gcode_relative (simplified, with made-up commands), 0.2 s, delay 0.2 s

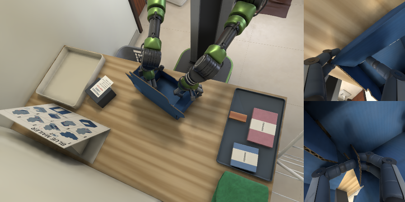R 533 -119 31, 39 10 -92, 55 78 32, 0, tips 0 -4 123, 12 9 131, -12 9 129. L 501 85 47, 1 0 -100, 51 -86 0, 55, tips 0 36 140, 12 -41 145, -12 -32 142. Base. Camera 856 230 884, -28 -33 -90, -43 88 -19

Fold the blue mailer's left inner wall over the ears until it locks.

T2 G91 G1 X-1.8 Y2.3 Z-0.2 A-0.1 B0.0 C-0.6 S39.8
